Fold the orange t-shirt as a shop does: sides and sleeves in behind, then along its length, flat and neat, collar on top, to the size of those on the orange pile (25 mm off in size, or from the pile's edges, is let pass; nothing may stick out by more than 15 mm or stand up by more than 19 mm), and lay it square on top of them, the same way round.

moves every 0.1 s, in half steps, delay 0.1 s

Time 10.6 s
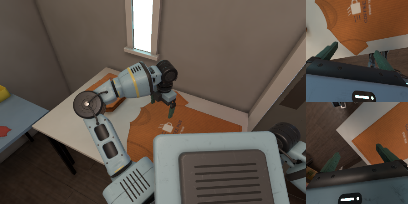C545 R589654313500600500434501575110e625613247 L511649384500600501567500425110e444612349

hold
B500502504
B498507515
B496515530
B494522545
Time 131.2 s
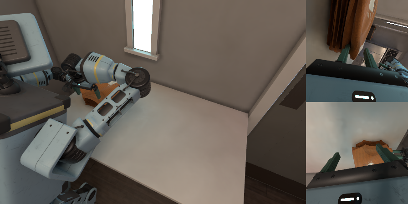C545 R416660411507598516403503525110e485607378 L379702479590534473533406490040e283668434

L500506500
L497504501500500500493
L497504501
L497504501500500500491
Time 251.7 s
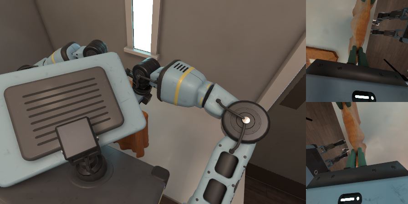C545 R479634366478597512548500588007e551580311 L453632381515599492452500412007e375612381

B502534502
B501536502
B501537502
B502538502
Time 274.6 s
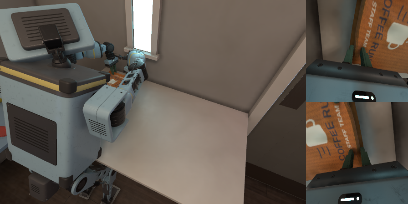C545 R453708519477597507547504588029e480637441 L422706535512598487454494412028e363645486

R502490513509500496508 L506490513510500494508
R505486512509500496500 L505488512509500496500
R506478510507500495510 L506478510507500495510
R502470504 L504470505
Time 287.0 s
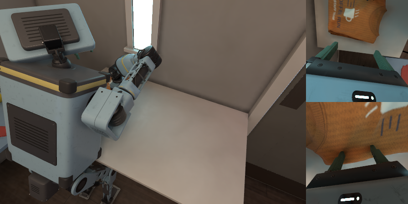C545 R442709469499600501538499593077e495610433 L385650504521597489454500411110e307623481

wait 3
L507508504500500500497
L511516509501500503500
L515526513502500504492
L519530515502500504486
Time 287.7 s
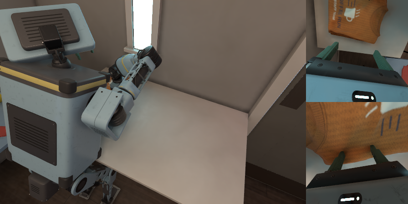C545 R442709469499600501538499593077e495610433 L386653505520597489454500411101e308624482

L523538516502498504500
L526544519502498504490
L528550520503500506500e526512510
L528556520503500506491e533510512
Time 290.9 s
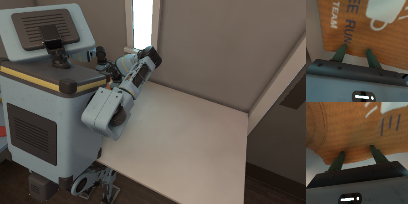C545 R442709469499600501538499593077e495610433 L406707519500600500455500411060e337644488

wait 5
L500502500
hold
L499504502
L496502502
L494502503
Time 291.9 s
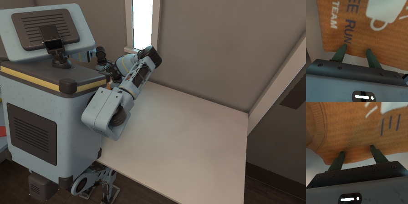C545 R442709469499600501538499593077e495610433 L406708519500600500455500411060e337644488

L494502503
L494502503
L495502504
L495502504
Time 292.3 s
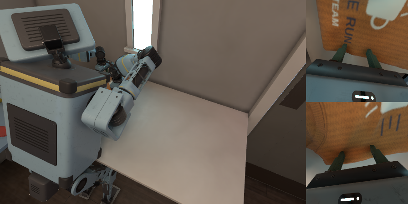C545 R442709469499600501538499593077e495610433 L405708520500600500455500411060e336644488

L494502503
L494502503
L494502503
hold
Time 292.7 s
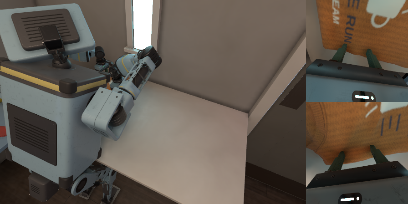C545 R442709469499600501538499593077e495610433 L404708521500600500455500411060e335644488

hold
hold
R503494499498500499503 L499492502
R501484498 L499482502
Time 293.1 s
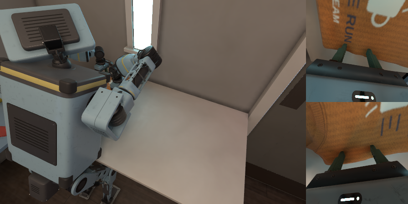C545 R442709469499600501538499593077e495610433 L404708521500600500455500411060e334644488

R500474500500500500497 L500472500
R499466502 L503466499500500500503
R499460502501500503504 L502458501
R497456501503500506507 L500454500499502497507
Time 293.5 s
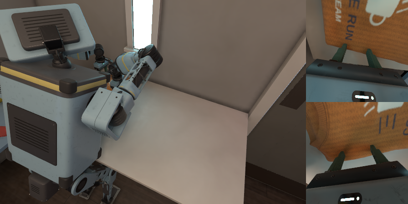C545 R443704469500600500538500593077e496607431 L403703521500600500455500411062e334642488

R497452501505500512500 L499450497498500495500
R496446502507502516504 L497444494497500494506
R498444503508504518500e535478467 L493442492497500494500e482472499
R500444504508504518504 L492442491497500494506e480470498
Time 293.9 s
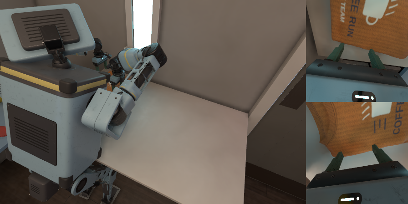C545 R442694469492600504538499592088e502603426 L403692520503600499455500411075e331638488

R501444503508502518500 L488444489495500493500
R502444504508502518504 L485444487495500493506
R504444505508502518500 L482444483496500495500
R504444505508502518504 L479444481496500495507
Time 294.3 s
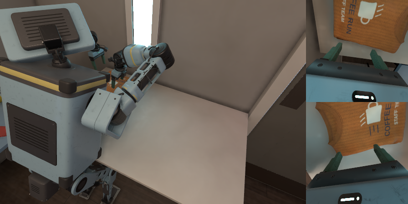C545 R442681470478597511541499591096e510600419 L401679518509600496455500411087e326632488

R505444503507502520500 L476446477495502493500
R505444503508502518503 L474446476495500493506
R507446504508504518500 L472446477497500494500
R509448505508504518503e529502466 L471448474497500494504
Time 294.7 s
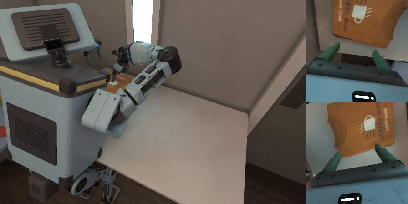C545 R443669471465592517542500591103e518600411 L396667513514599493455500411100e319629486

R510452503508502518500e525502468 L471454474496500495500e466480487
R508456502507502516500 L473460475496500495504
R507462504506502513500 L475466479496500495500
R505470503503502511504 L478472483498500496500
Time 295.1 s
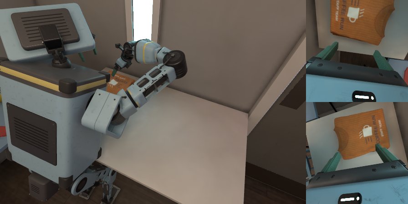C545 R445658472454586523545500590106e524600404 L389656507518598491455500411108e312625483

R505476503504500509500 L481476485498502496500
R504482500503500506500 L485482487
R504490500 L493490492
hold
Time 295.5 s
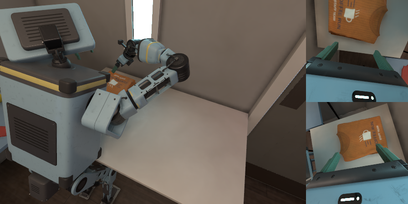C545 R446652473448581526545500589110e526602401 L385651504521597489454500411108e307624481

L499500502
hold
hold
hold
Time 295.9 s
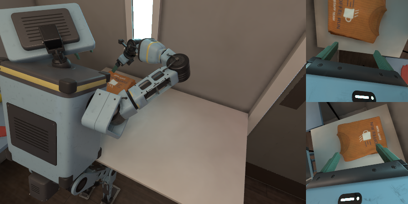C545 R447652473448581526545501589110e527602401 L385651504521597489454500411108e307624481

R492508502499500497500
R483514506498498495494
R475520507497496494500
R473526508496496491489
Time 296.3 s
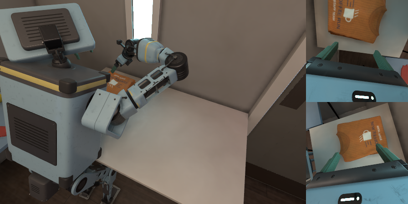C545 R444654473450583525544500590104e525601403 L385651504521597489454500411108e307624481

R469532510495496488500
R464536512495496485494
R461542512493496484500e449488549
R459548511494494483494e441488552
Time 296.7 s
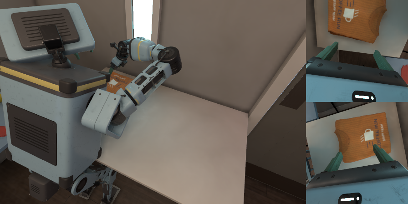C545 R437661475457588520541500591093e518600411 L385651504521597489454500411108e307624481

R461550512494494483500
R464550512494494483494
R466552508492494482500
R467552509492494482494
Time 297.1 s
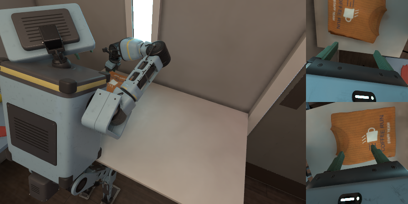C545 R428672478469594513537500593081e505599422 L385651504521597489454500411108e307624481

R469552510494494483500
R471554507494494483500
R474556506494494483500
R476556505494492483500
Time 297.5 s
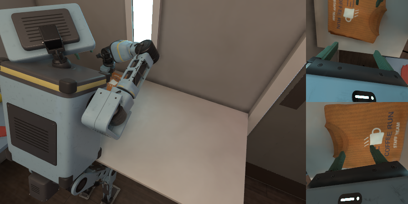C545 R422684479481598506532500595075e492602431 L385651504521597489454500411108e307624481

R478554506495492484500
R484550505497492485500e446518522
R486544504496494486500
R489538503497494489500
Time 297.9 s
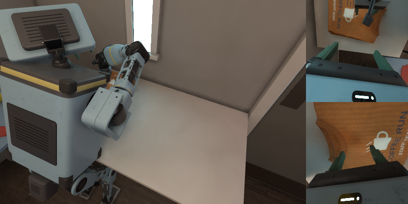C545 R418695480493600502526500596075e480607438 L385651504521597489454500411108e307624481

R493532501498496492500
R495524502499498493500
R497514501500498496500
hold
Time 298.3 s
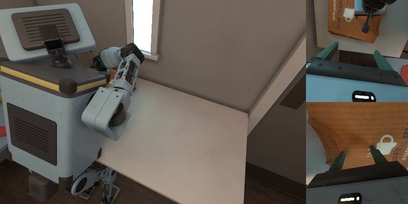C545 R416702481499600500524500597075e473611440 L385651504521597489454500411108e307624481

hold
hold
R500504500
R500508500
R500512500
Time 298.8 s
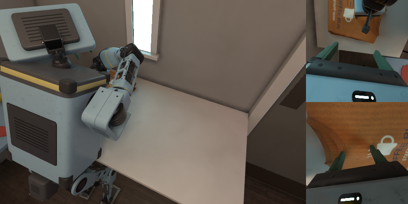C545 R416703481500600501523500597075e472612440 L385651504521597489454500411108e307624481

R500512500
R500512500
R500512500
R500512500
